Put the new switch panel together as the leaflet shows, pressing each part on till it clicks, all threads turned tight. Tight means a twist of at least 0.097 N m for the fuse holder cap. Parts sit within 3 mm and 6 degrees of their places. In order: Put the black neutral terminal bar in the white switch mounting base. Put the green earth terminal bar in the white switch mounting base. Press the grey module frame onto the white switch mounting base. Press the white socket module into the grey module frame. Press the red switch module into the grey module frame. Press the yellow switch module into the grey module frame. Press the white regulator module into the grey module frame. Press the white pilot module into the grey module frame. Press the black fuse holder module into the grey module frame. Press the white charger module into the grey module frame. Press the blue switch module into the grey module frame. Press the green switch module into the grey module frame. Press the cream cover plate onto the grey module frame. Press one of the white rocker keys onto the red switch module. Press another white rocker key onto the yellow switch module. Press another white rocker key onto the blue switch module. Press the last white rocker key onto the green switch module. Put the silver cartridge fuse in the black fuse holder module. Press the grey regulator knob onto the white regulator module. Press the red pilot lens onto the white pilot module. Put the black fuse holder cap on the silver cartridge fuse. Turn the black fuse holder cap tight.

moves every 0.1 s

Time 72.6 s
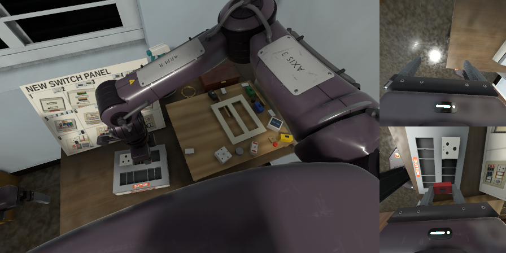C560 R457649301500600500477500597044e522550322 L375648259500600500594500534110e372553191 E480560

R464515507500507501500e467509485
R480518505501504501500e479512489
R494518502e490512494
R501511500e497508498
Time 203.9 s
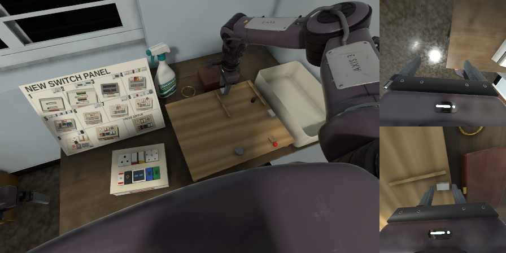C560 R537658384500600500477500597046e567554325 L374648259500600500594500534110e371553190 E480560

R500504500500501500500
R501506500
R501507499
R501507498
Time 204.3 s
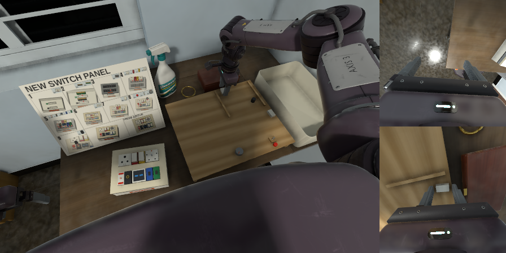C560 R537661385500600500478500598046e566556325 L374648259500600500594500534110e372553190 E480560

R501505499
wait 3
R501500499500500500460
R501500499500500500460
R501499498500500500460
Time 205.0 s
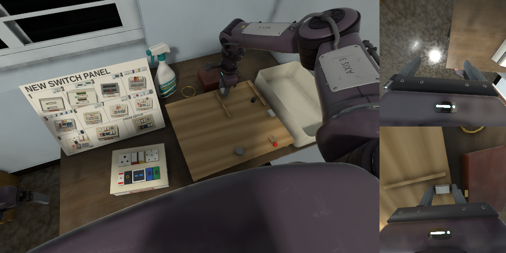C560 R537662385500600500478500598046e565557325 L374648259500600500594500534110e372553190 E480560

hold
R501499499
R501500499500500500462
R500500499
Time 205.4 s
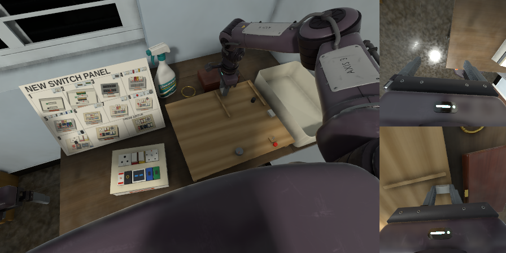C560 R537662385500600500478500598033e565557325 L374648259500600500594500534110e371553190 E480560

hold
hold
hold
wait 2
R499489496e500490500
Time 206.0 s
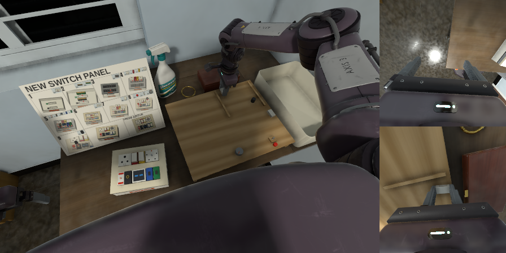C560 R536662384500600500478500598033e565557325 L374648259500600500594500534110e371553190 E480560

R495479491e506484499
R485478479
R475485465
R468491457500501500500
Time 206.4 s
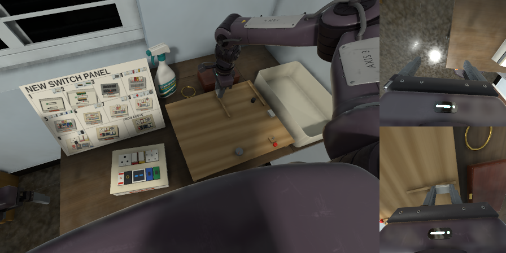C560 R528654373500600500478500598033e571551324 L374648259500600500594500534110e371553190 E480560

R464497453
R462500451
R463500451500501500500e491500503
R463500450
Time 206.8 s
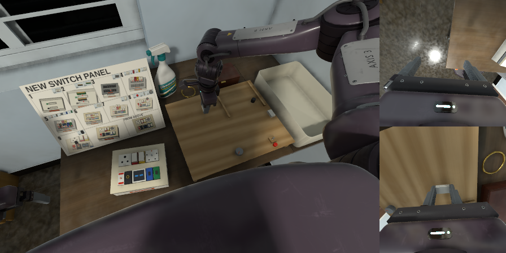C560 R513654355500600501480499598033e571551324 L374648259500600500594500534110e371553190 E480560

R463500450499501500500
R463500450
R463499452500501501500
R464500451e469505505
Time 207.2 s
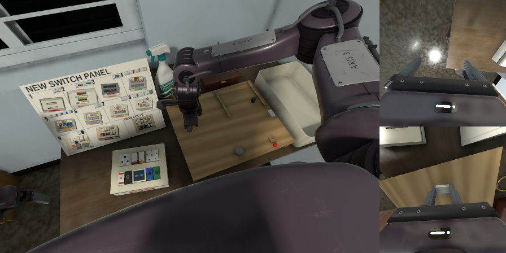C560 R494654330500600501481499598033e562553326 L374648259500600500594500534110e372553190 E480560

R463500451500501500500
R463499451499501500500
R463499451
R464500451500501501500
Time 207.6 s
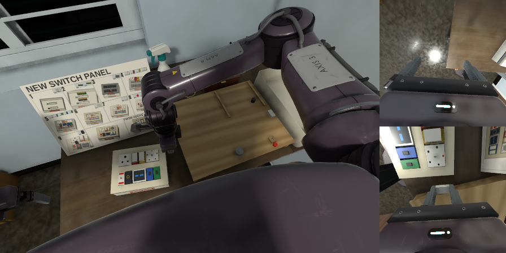C560 R477654309500600500483500598033e545557327 L375648259500600500594500534110e372553190 E480560

R464500452e450501493
R467500456e449493490
R472501462e457499488
R481505474
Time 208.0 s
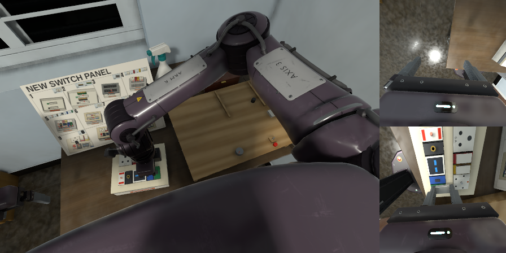C560 R463655291500600500483500599033e525557323 L375648259500600500594500534110e372553191 E480560

R490508484
R497506493
hold
R501500500500501500500
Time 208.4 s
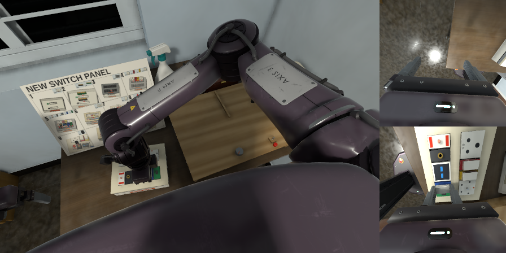C560 R461657288500600500483500599033e520560321 L375648259500600500594500534110e372553191 E480560

hold
hold
R501501499
R501502500
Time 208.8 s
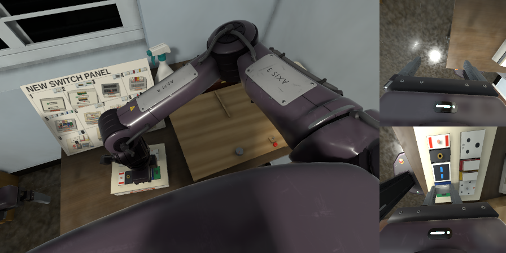C560 R461658288500600500484500599033e520560321 L375648259500600500594500534110e372553191 E480560

R501504500
R501505500
R502504499
R502503499
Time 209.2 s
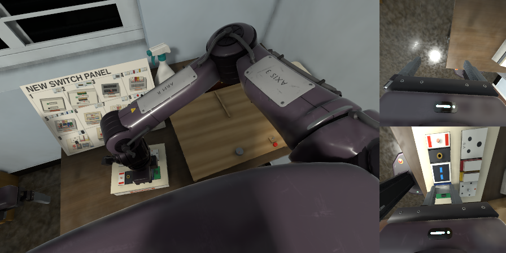C560 R461660288500600500484500599033e520561321 L375648259500600500594500534110e372553191 E480560

hold
R501501498
R500501499
R499501499
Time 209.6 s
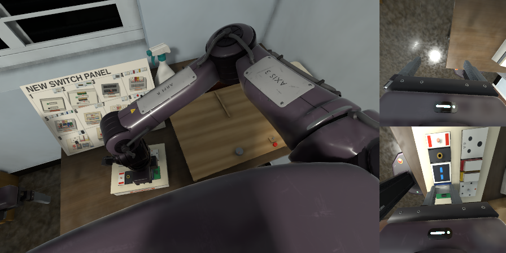C560 R461660288500600500484500599033e519561321 L375648259500600500594500534110e372553191 E480560

R500501500
R501502501
R501502500
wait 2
R501501500
R501500500
hold
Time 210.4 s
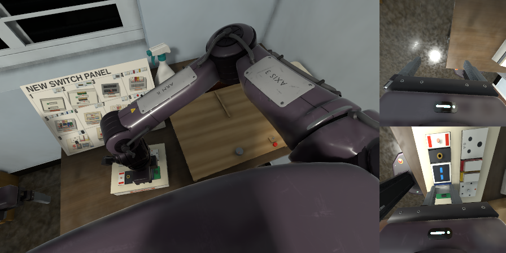C560 R461660288500600500484500599033e520561321 L375648259500600500594500534110e372553191 E480560

R500500500
R500501501
R501501501
R502501501
R503501500
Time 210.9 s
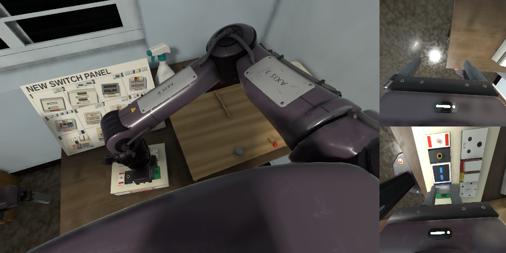C560 R461660289500600500484500599033e520562321 L375648260500600500594500534110e372553191 E480560

R502502499
hold
hold
R501502500
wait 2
R501501500
R502500500
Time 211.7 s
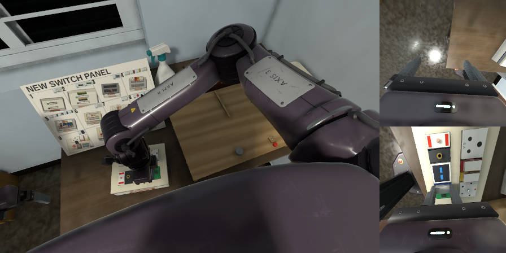C560 R461660288500600500484500599033e520562321 L375648259500600500594500534110e372553191 E480560

hold
R502501500
R502500498
R501500498
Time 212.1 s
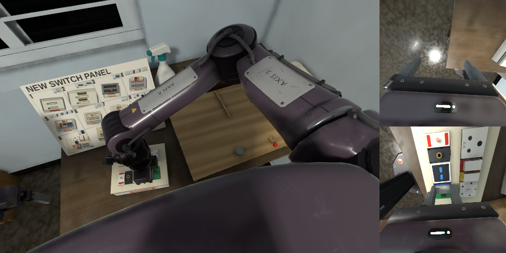C560 R461660288500600500484500599033e520562321 L375648259500600500594500534110e372553191 E480560

R500500499
R500500500
hold
R501500501
R501500500
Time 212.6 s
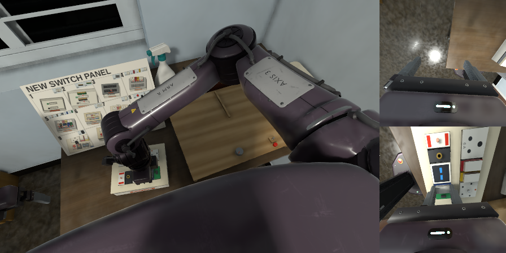C560 R461661288500600500484500599033e520562321 L375648259500600500594500534110e372553191 E480560

R501500499500500500500
hold
hold
R501503499
R501505499
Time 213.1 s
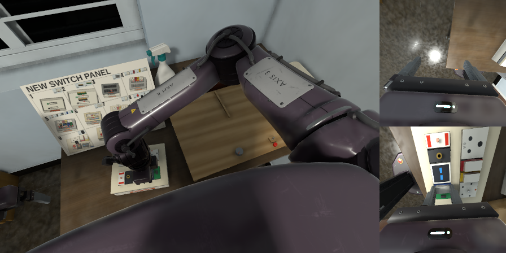C560 R461661289500600500484500599033e520562321 L375648259500600500594500534110e372553191 E480560

R501508499
R502510499
R501510500
R501509500
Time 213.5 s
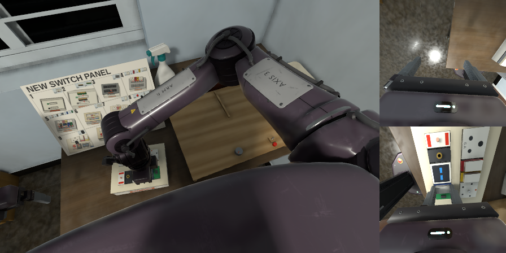C560 R460661289500600500484500599033e519563321 L374648260500600500594500534110e371553192 E480560

R501506499
R501502499
hold
hold
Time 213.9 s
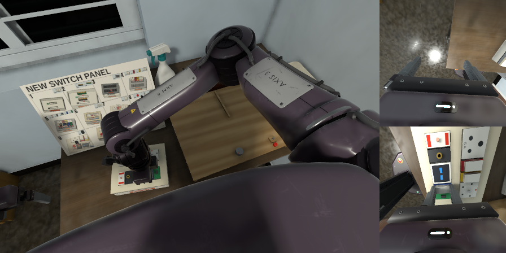C560 R461661288501600500484500599033e520562321 L375648259500600500594500534110e372553191 E480560

hold
hold
R501501499500500500510
R501500499500500500507
hold
